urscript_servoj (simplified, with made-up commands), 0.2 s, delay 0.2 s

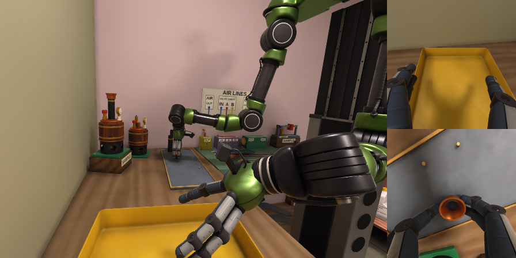R joints 17 6 91 -40 -98 -92, 461 -410 42, 0 0 -100, 36 93 0, 33, tips 0 -25 144, 12 24 146, -12 25 146. L joints 25 -6 106 61 -85 38, 565 268 149, 81 -12 -58, -16 -99 -3, 126, tips 0 75 145, 12 -74 147, -12 -74 147. Torso joints 738. Base. Camera 640 551 361, -25 -95 -18, -97 25 6
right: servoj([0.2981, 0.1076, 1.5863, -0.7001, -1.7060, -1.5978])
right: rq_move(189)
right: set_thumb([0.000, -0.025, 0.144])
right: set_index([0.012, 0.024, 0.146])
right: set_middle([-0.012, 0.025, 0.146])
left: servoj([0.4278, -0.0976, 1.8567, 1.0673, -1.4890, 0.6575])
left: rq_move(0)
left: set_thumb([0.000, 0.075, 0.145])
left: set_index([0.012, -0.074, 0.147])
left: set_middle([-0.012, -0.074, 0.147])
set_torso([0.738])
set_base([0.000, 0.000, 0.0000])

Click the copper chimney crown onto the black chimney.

right: servoj([0.4121, 0.2130, 1.6729, -0.7236, -1.8320, -1.7472])
right: rq_move(219)
right: set_thumb([0.000, 0.005, 0.131])
right: set_index([0.012, -0.002, 0.136])
right: set_middle([-0.012, 0.000, 0.137])
set_base([0.000, 0.000, 0.0002])
